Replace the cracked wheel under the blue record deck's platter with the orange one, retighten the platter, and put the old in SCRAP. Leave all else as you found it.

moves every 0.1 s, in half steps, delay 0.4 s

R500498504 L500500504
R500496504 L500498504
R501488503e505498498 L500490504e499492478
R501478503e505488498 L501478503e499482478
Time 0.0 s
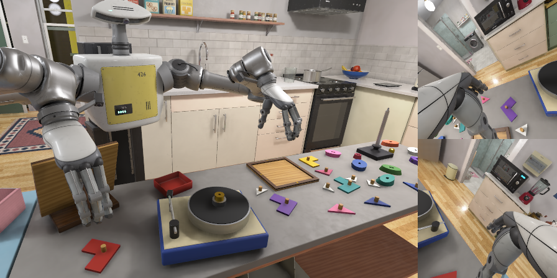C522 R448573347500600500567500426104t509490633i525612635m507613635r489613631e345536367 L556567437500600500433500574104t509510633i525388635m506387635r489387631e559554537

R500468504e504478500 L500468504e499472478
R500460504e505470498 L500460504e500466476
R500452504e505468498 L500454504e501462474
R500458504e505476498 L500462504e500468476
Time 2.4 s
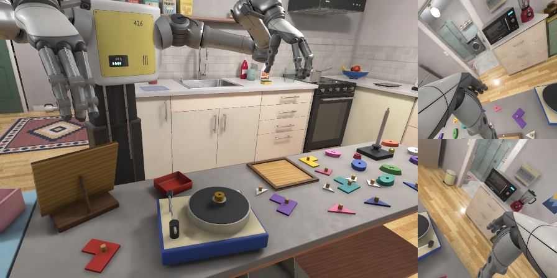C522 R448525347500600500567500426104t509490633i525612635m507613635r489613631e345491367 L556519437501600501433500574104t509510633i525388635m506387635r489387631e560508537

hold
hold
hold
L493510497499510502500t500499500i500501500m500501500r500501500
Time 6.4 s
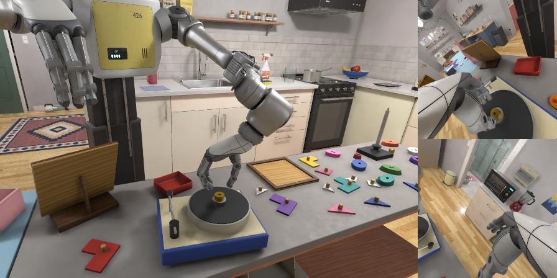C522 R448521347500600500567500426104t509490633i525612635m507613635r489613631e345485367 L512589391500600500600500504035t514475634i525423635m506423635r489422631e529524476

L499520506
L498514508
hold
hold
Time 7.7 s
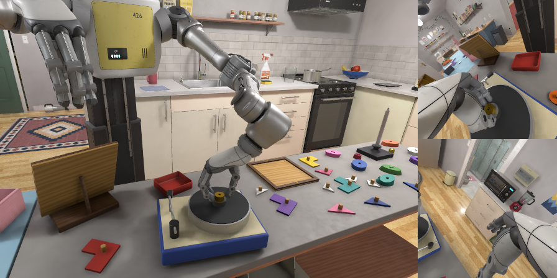C522 R448521347500600500567500426104t509490633i525612635m507613635r489613631e345485367 L512597390500600500600500504027t515471634i525427635m506428635r489427631e526527475

Lt500494499i500504499m500502499r500505500
L500500504499494502500t502480494i499510496m500505497
L500500504499482502500t503470489i498515493m500509496
L500500504500470500500t502477492i498513495m500507497
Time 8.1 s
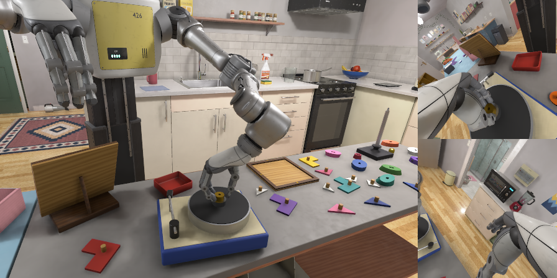C522 R448521347500600500567500426104t509490633i525612635m507613635r489613631e345485367 L512596390500600500600500506022t515470634i525432636m506431636r489433631e526527475

L498500504498454499500t502478493m500508498e509512519
L498500504498442499500t501479493i497514495
L498500504500448500500t502476491i497515494m499509497
L498500504499462502500t502472490i497517494m499510496
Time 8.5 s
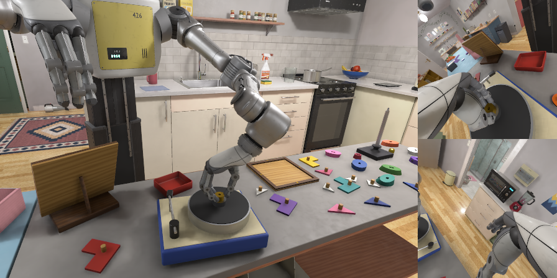C522 R448521347500600500567500426104t509490633i525612635m507613635r489613631e346485367 L512597390500600500599500510019t516468634i526434635m506432635r489437631e527529477

L499500502497480501500t502474490i497516494
L499500502498494499500t501479493i498513496m500507497
Lt502477492i498514495m500507497
Lt502473490i498516494m500508497
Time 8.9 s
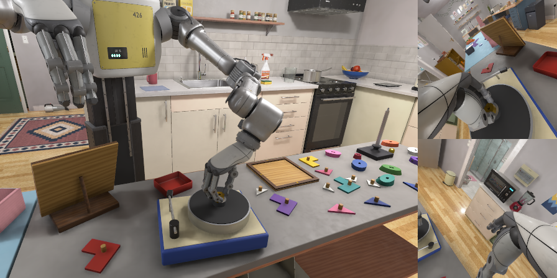C522 R448521347500600500567500426104t509490633i525612635m507613635r489613631e345485367 L512596390500600500588500548018t516467634i525434635m507432635r489438631e533533488

Lt503470488i497518493m500510496
Lt502472489i497517493m500509496e501470470
Lt502473490i497516494m500509497e512444464
Lt502474491m500508497e510436458
Lt502475491i497514495e505436456
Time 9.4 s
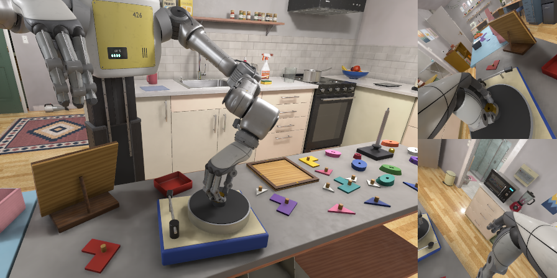C522 R448521347500600500567500426104t509490633i525612635m507613635r489613631e345485367 L512597390500600500583500556018t516467634i526434635m506432635r489438631e534534491

Lt502475491e499438455
L501500503500500500500t501475491i498514495e491444452
L501500503500482500500t501476491e495466472
L502500501501458498500t501476491m500507497
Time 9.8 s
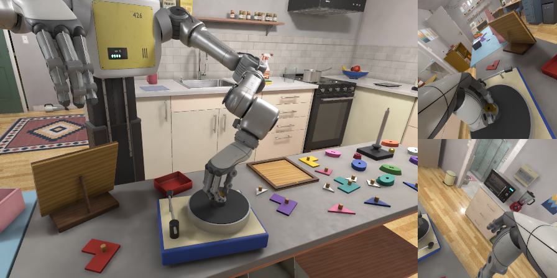C522 R448521347500600500567500426104t509490633i525612635m507613635r489613631e345485367 L512597390500600500583500556018t516467634i525434635m506432635r489438631e539525489

L504500502499446497500t501476491
L504500502498442499500t501476491e503478495
L503502503498442499500t501476492
L501502503498442499500t501477492m500508497
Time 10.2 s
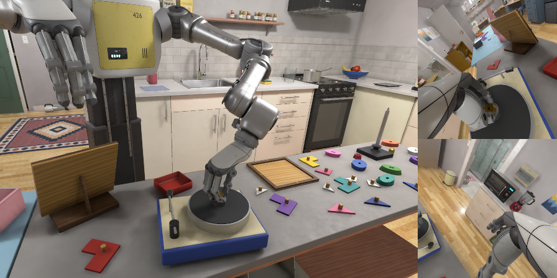C522 R448521347500600500567500426104t509490633i525612635m507613635r489613631e345485367 L512597390500600500579500561018t516467634i525434635m506432635r489438631e543512486

L499502502498430499500t501477492
L502502501498412499500t501476492
L502502501498396499500t501476491i498513495
L504502502498386499500t501476491e431596473
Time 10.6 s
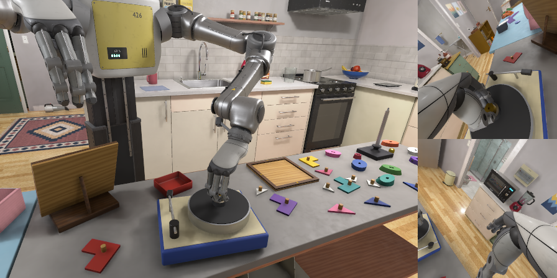C522 R448521347500600500567500426104t509490633i525612635m507613635r489613631e345485367 L512597390500600501548499588018t516467634i526434635m506432635r489438631e546508491

L504500502499384497500t501476491
L504500502499382497500t501476491
L504500502501382498500t501475492e395548412
L503500503502382496500t501475492i497512496m500506498
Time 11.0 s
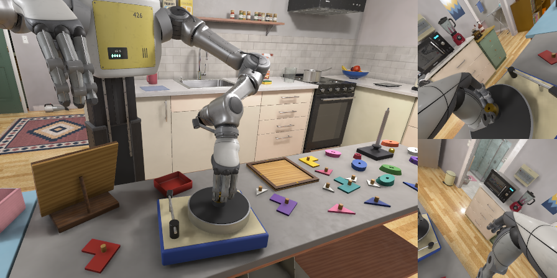C522 R449521347500600500567500426104t509490633i525612635m507613635r489613631e345485367 L511597390499600501496499600018t516467634i525434635m506432635r489438631e542529498

L503500503502382496500t501475491e380514397
L502500505503382499500t501474491i498511496
L501500507503382499500t501474491e382470393
L498502508504382500500t501474491e409422386
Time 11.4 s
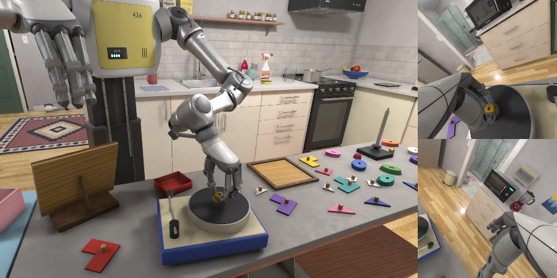C522 R448521347500600500567500426104t509490633i525612635m507613635r489613631e346485367 L512596389498600499414499552018t515468634i526435635m506433635r489438631e525543489

L498500510504394500500t501474491e437394392
L498498514504416500500t500476492m500508497e434408413
L498498514502446501500t500476492e434438437
L497498516502476501500t500476492e449460459
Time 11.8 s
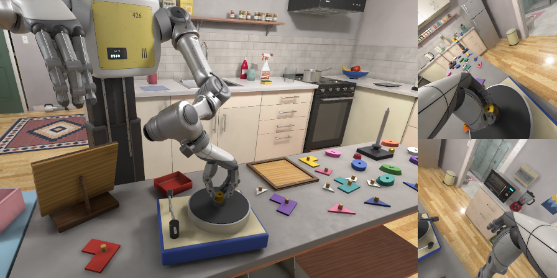C522 R448521347500600500567500426104t509490633i525612635m507613635r489613631e346485367 L512596389499600498406499465018t515468634i525435635m506433635r489438631e503545472

Lt500477492e459474470
Lt500476492
Lt500476492
Lt500487496i499507498m500505498
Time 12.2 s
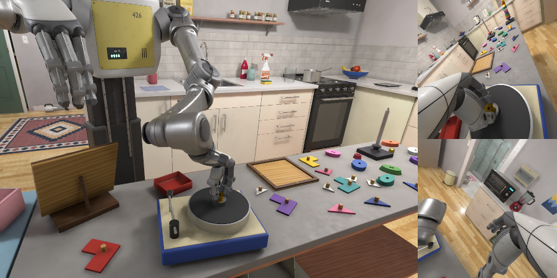C522 R448521347500600500567500426104t509490633i525612635m507613635r489613631e346485367 L512596389500600500445500417018t516467634i526434635m507432635r489438631e496531458

L498498514t500499500i500501500m500501500
L498498514502502501500t500501500i500499500m500499500r500499500e470474475
L498498514502506501500e477476478
L499498513501516503500t500500499i500499500m500499500r500498500e490480484
L498500510501534503500t500500499i500499500m500499500r500498500e513476495
L498500508499560502500t499504500i500496500m500495500r500495500e540478505
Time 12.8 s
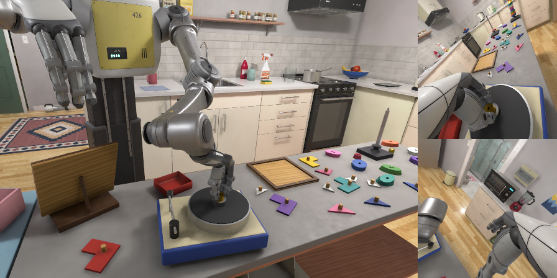C522 R448521347500600500567500426104t509490633i525612635m507613635r489613631e346485367 L512596389501600500447500415018t516468634i526434635m507432635r489438631e495530457

L500498504500588500500t499506500i500492500m500492499r500490500e555480519
L500500504502604501500i499493500m500495500r500489500
L499500506502610501500t500502500e566476535
L499500506501610503500
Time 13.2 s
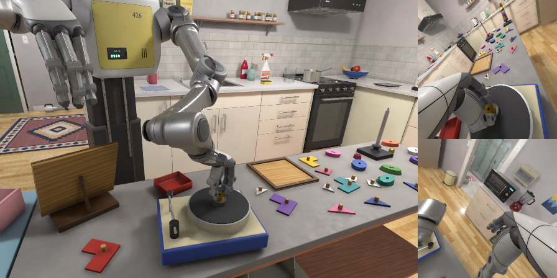C522 R448521347500600500567500426104t509490633i525612635m507613635r489613631e346485367 L512596389501600500436500423022t515470634i526432635m507430636r489436631e502528459

L500500504501610503500
L499500502499610502500
L498500504499610502500
L500500504499610502500e549460542
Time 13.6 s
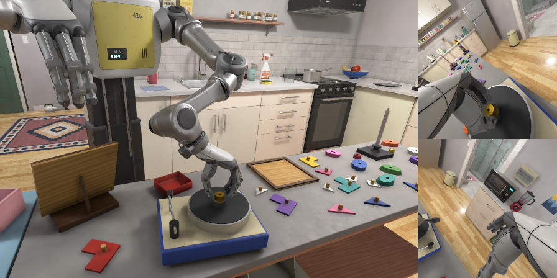C522 R448521347500600500567500426104t509490633i525612635m507613635r489613631e346485367 L512596389501600500401501487035t514475634i525425635m507424635r489425631e521524468

L501498503499610502500
L502498501498610504500e526450514
L499500502498610504500e511424485
L499498502498610504500
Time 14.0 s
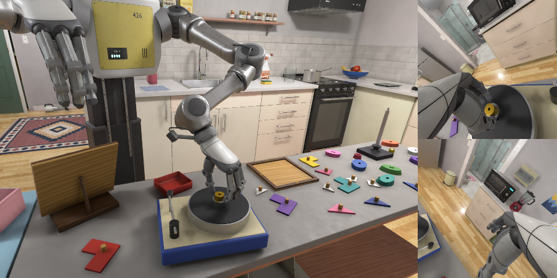C522 R448521347500600500567500426104t509490633i525612635m507613635r489613631e345485367 L512597390501600501424500566034t514475634i525425635m507424636r489424631e537516481

L502498501498610504500
L503494497497608503500e408404370
Re503512497 L507486494497608501500e399462383
L501490503502600501500e419532419
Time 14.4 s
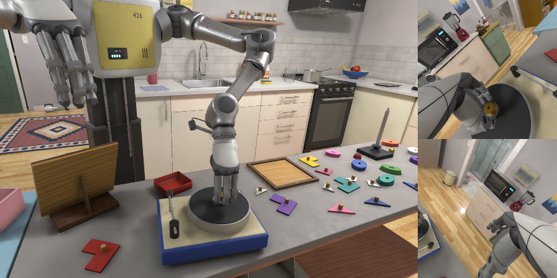C522 R448521347500600500567500426104t509490633i525612635m507613635r489613631e345485367 L511597390501600501499499600034t514475634i525425635m507424636r489424631e546503487

L500496509504578502500e442572449
L502502510502550501500e458572472
L499502506500522500500e470556480
hold
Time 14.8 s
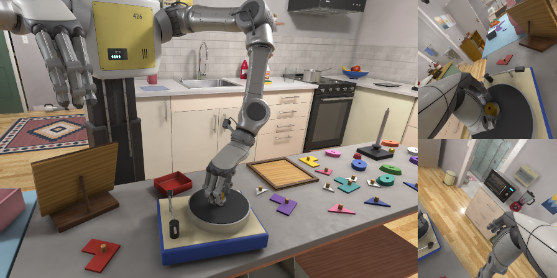C522 R448521347500600500567500426104t509490633i525612635m507613635r489613631e345485367 L512597389500600498574501568034t514475634i525425635m507424636r489424631e535484470

L497500505
hold
Lt500498501i500503500m500504500r500503500
L500502504500498500500t501496501i500505500m500506500r500505500
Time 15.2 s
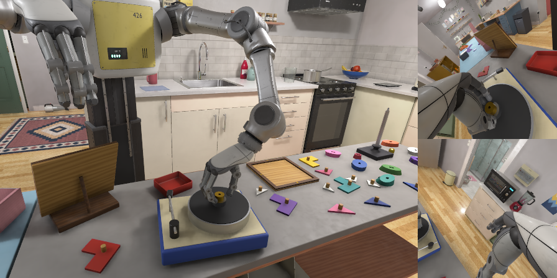C522 R449521347500600500567500426104t509490633i525612635m507613635r489613631e346485367 L512596390500600499595500533034t514475634i525425635m507424636r489424631e530492466

L499502506501496498500r500505500e483534488
Lt501494500i500505500m500506500r500505500e485536489
L499500506500496500500t501494500i500505500m500506500r500505500
Li500505500m500506500r500505500e484536491
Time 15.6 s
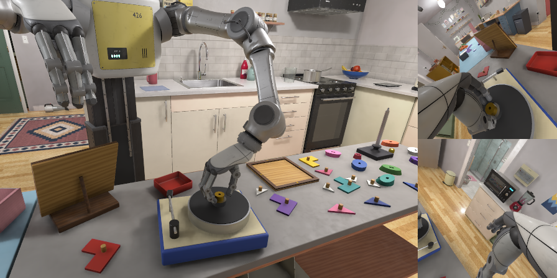C522 R448521347500600500567500426104t509490633i525612635m507613635r489613631e345485367 L512596390500600500595500533034t514475634i525425635m507425636r489424631e530492465

L499500506500486500500t500500499i500501500m500506500r500505500
L502500505500464500500t501491498i499503499m500502499r500506500
L500502504500438500500t502483495i499507497m500503497
L500500504500412500500t503476493i499511497m500505497
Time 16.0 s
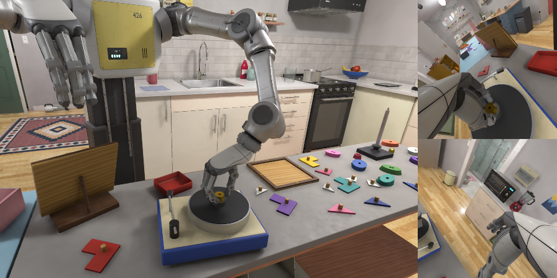C522 R448521347500600500567500426104t509490633i525612635m507613635r489613631e345485367 L512597390501600500594499534023t515470635i525430635m507431636r489430631e531493466

L500500504497396501500t502477493i499510497
L498500504497390501500t502478493
L498500504498390499500t502478493
L497500501498390499500t502478493i498510496
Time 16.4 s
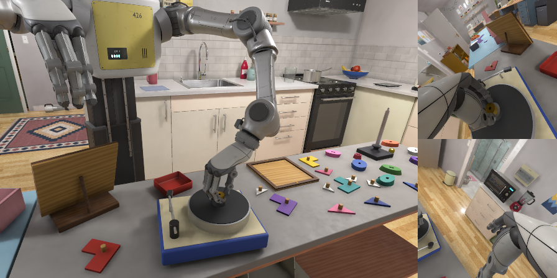C522 R448521347500600500567500426104t509490633i525612635m507613635r489613631e345485367 L512597389501600501581499558020t515470635i525433635m507434636r489437631e536490471

L497500501498390499500t502478493e470530464
L497498501501392498500t502478493i498510497
L498498499501392498500t502478493e440528433
L498500499499390497500t502478493e430536428
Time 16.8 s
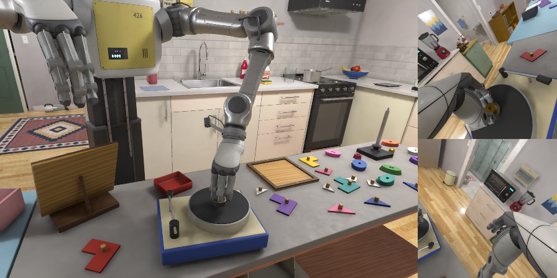C522 R449521347500600500567500426104t509490633i525612635m507613635r489613631e345485367 L512596390500600500524500597019t515468634i525433635m507434636r489438631e543491481

L498498499499390497500t502478493
L500498500501390498500t502478493i499509497e415548430
L500500500501390498500t502477493
L500498500501388498500t502478493e400546434
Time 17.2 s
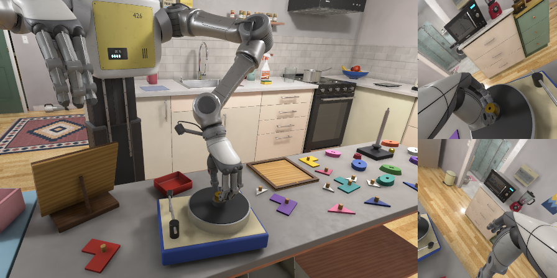C522 R448521347500600500567500426104t509490633i525612635m507613635r489613631e345485367 L512596390499600500435499576019t515469635i525434635m507434635r489438631e538496474

L500498500501388498500t502477493e390538434
L499498502501390498500t502477493
L500498504501400498500t502478493
L501498507500422500500t502479493m499506497
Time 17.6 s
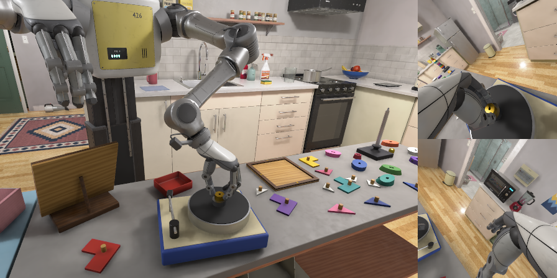C522 R448521347500600500567500426104t509490633i525612635m507613635r489613631e346485367 L512596390499600499400499503019t515469635i525434635m507434635r489438631e525504464

L500498509500448500500t502479493i499511496m499507497
Lt502480494
Lt502480493
L501496512498500499500t502480493
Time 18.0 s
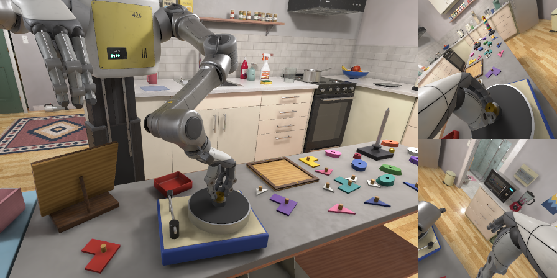C522 R448521347500600500567500426104t509490633i525612635m507613635r489613631e346485367 L512596390500600501429500430018t516468634i525433635m507433636r489438631e508511455

Lt502480493
L502498510t502479493
Lt502479494i498510497
Lt502479494
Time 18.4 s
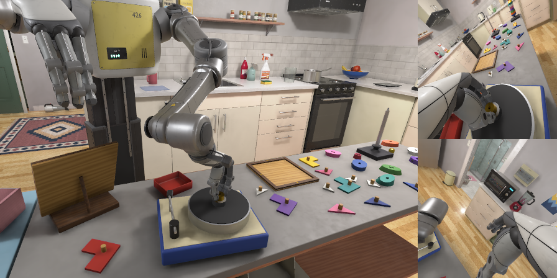C522 R448521347500600500567500426104t509490633i525612635m507613635r489613631e346485367 L512596390500600501447501415018t516467634i526433635m506434636r489438631e503514453

L500498513t502479494
Lt502479493
Lt502479493m500505497
Lt502478493m500505498
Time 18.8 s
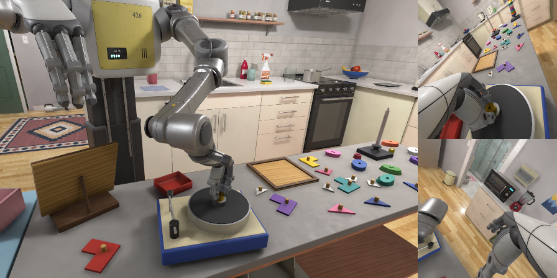C522 R448521347500600500567500426104t509490633i525612635m507613635r489613631e346485367 L512596390500600501447501415018t516468634i526433635m506434635r489438631e503514453

Lt501486496i499507498m500503499
L502498510t500497499i500502499m500501500
L503498508500502500500t500501500i500499500m500499500
L501496507500504500500r500499500
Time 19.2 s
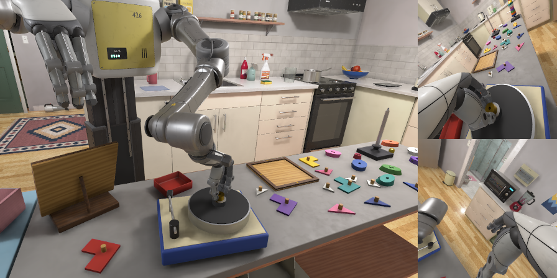C522 R448521347500600500567500426104t509490633i525612635m507613635r489613631e346485367 L512596390500600501447501415018t515468634i525433635m506434635r489438631e504514453

L501498507498512499500t500500499i500499500m500499500r500498500
L501500507497532501500t500500499i500498500m500499500
L502500505499556502500t500503500i500496500m500497500r500496500
L501500503500582500500t499506500i500493500m500491499r500490500e523484506
L499500502500600500500t499506500m500491499r500489500
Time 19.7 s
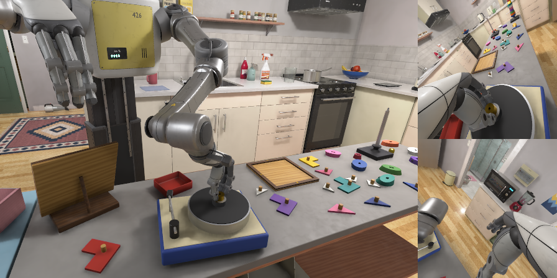C522 R448521347500600500567500426104t509490633i525612635m507613635r489613631e346485367 L512596390500600501446501416022t515471635i525432635m506433636r489438631e503514453

L498498504500608500500t500502500m500495500r500490500
L498500504499610502500t500499500r500495500e551470528
L500502504499610502500
L500500504499610502500i499500500e549466533
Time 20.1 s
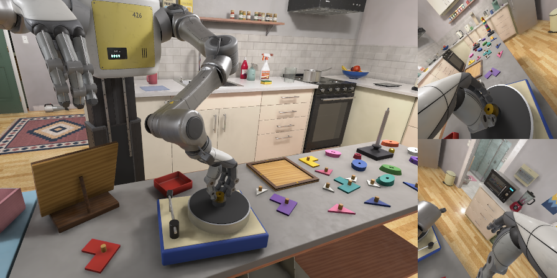C522 R448521347500600500567500426104t509490633i525612635m507613635r489613631e346485367 L512596389500600500417501445028t515473634i525428635m506429635r489433631e513510457

L500500504499610502500
L499498502499610502500e544476542
L500500504498610504500e536480536
L500500504498610504500
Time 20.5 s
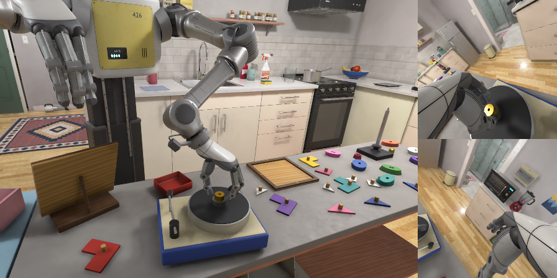C522 R448521347500600500567500426104t509490633i525612635m507613635r489613631e346485367 L512596389501600501403501524035t514475634i525425635m506424635r489424631e528501465

L501500503498610504500
L503500503499610502500
L503498503499610502500
L502498501500610504500e457498445
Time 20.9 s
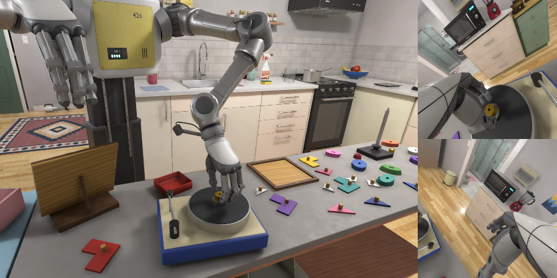C522 R448521347500600500567500426104t509490633i525612635m507613635r489613631e345485367 L512596389501600501454500589034t514475634i524425635m506424635r489424631e539493476

L501498503501610503500
L500496504501602503500e437546436
L500494504501582503500e443572447
L501498507502556501500e450578460
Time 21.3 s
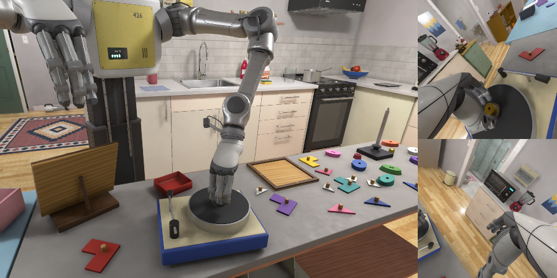C522 R448521347500600500567500426104t509490633i525612635m507613635r489613631e345485367 L512597390502600500536499593034t514475634i524425635m506424635r489424631e542489479

L501500507502526501500
hold
hold
hold
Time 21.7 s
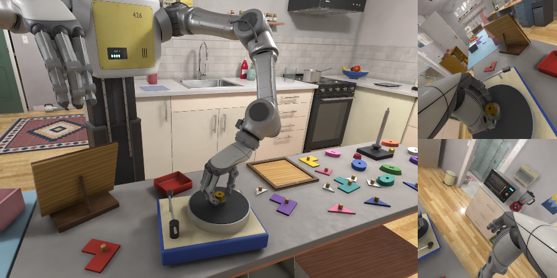C522 R448521347500600500567500426104t509490633i525612635m507613635r489613631e345485367 L512596389500600499590500544034t514475634i524425635m506424635r489424631e535494471

hold
hold
hold
L500502504
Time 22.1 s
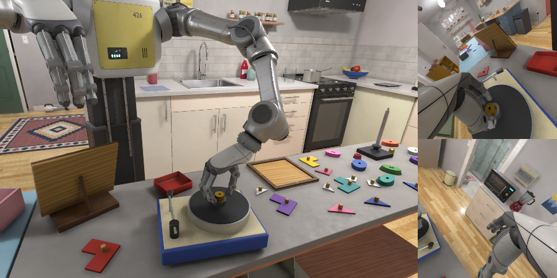C522 R448521347500600500567500426104t509490633i525612635m507613635r489613631e345485367 L512596390500600500594500533034t514475634i524425635m506424635r489424631e533498469

hold
L499500506
hold
Lt500499500m501501500r500501500
Lt501496500i500503500m501504500r500504500
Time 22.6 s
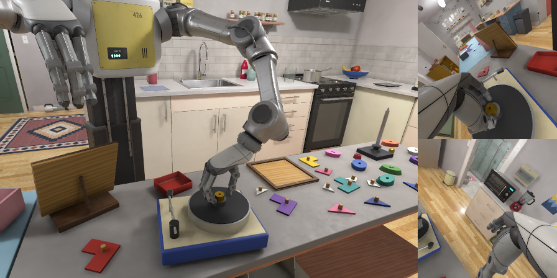C522 R448521347500600500567500426104t509490633i525612635m507613635r489613631e345485367 L512596389500600500594500533034t514475634i524425635m506424635r489424631e533498469

L498500508500498500500t501495500i500504500m500505500r500505500
Li500504500m500505500r500505500
L501500507500498500500t501496500i500504500m500505500r500505500
L501500507500496500500t500501500i500504500m500505500r500505500
L498500508500494500500i500504500m500505500r500505500
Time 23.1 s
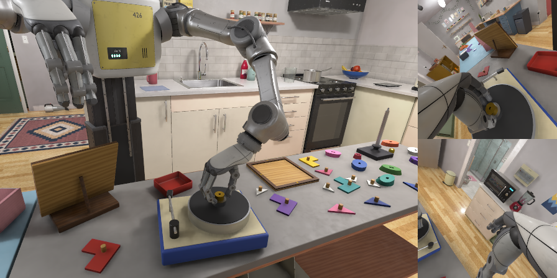C522 R448521347500600500567500426104t509490633i525612635m507613635r489613631e345485367 L512596389500600500594500533030t515473634i524426635m507426635r489426631e533498469

L499500506500480500500i500504500m500505500r500505500
L500500504500458500500i500505500m500506500r500505500
L500502504500430500500t500498500i500501500m500501500r500504500
L502502505498406499500t501489498i500503499m500502499
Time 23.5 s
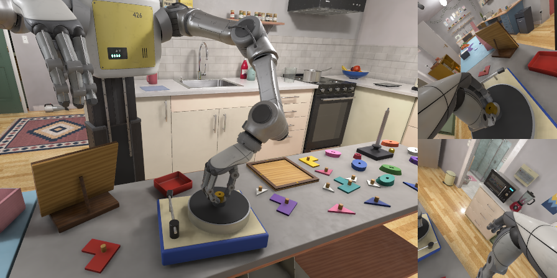C522 R448521347500600500567500426104t509490633i525612635m507613635r489613631e345485367 L512596389500600500594500535023t515470634i524430635m507432636r489431631e533498470

L502500505498394499500t502481495i499506497m500503497
L500500504500390500500t502478494i499510497m500506497
L498500504500388500500t502480494i499510497
L497498501498388499500t502480494i498511496m499507497r500502500
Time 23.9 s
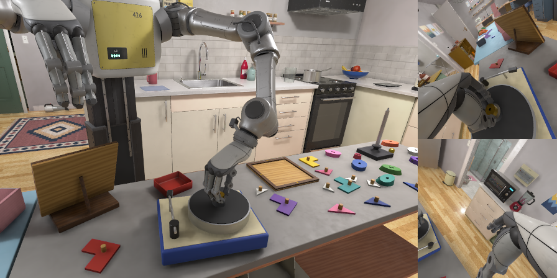C522 R448521347500600500567500426104t509490633i525612635m507613635r489613631e345485367 L511596389500600500572500569022t515473634i525434636m507436636r489438631e538494475

L497500503499390497500t502480494
L498500504499390497500t502479494i498509497e436506429
L498498504501390498500t502479494m500506498
L497498501501390498500t502479494e421526427
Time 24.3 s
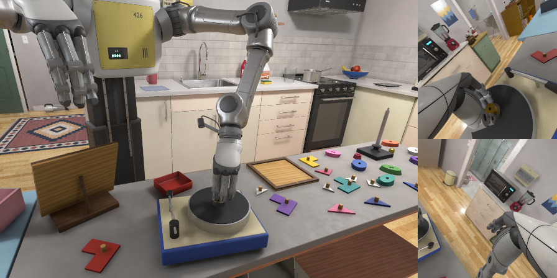C522 R448521347500600500567500426104t509490633i525612635m507613635r489613631e345485367 L512596389499600500497500600019t515470634i525435635m507436635r489438631e541487477

L497500501501390498500t502479494
L497498501501390498500t501479494e416546437
L497498501501388498500t501479494
L497500501501388498500t501479494
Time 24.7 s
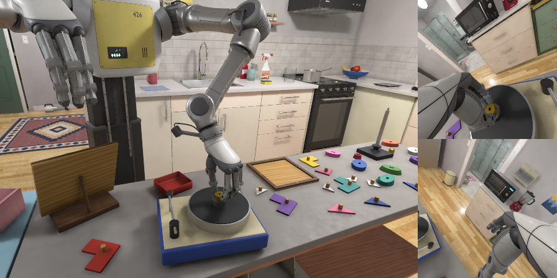C522 R448521347500600500567500426104t509490633i525612635m507613635r489613631e345485367 L512596390499600500424499564019t515470634i524435635m506436635r489440631e533487468

L497498501501390498500t501479494e405572454
L499498502501390498500t501480494m500507497
L498498504500406500500t501480494
L499498506500428500500t500481494i499511496m500509496
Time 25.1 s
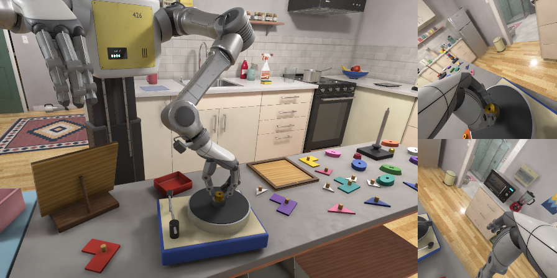C522 R448521347500600500567500426104t509490633i525612635m507613635r489613631e346485367 L512596390499600499400499497019t515470634i524435635m506436636r489440631e520493457

L500498509500458500500t500482494i499512496
L500498509500484500500t500482494
Lt500482494
Lt500482494
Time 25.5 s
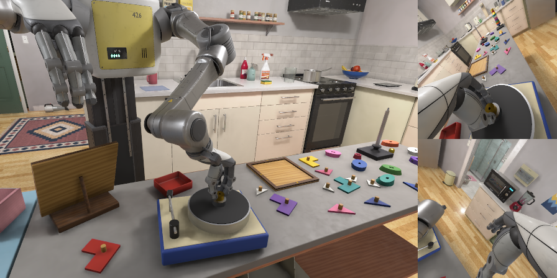C522 R448521347500600500567500426104t509490633i525612635m507613635r489613631e346485367 L512596390500600500432500427018t515468634i524433635m506434636r489440631e506504452

L501498512t500482494
Lt500482494
Lt500481494m500508497
Lt500480494m500507497
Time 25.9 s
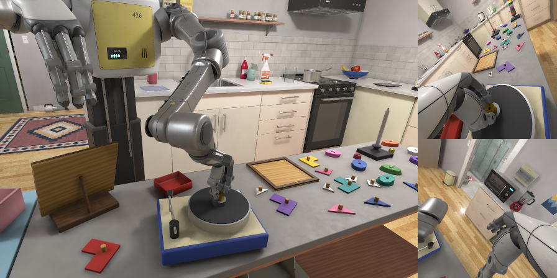C522 R448521347500600500567500426104t509490633i525612635m507613635r489613631e346485367 L512596390500600501447501415018t515468634i525433635m506435636r489440631e502508450

Lt500480494
L501498512t500480494
Lt500480494
Lt500480494
Lt500480494
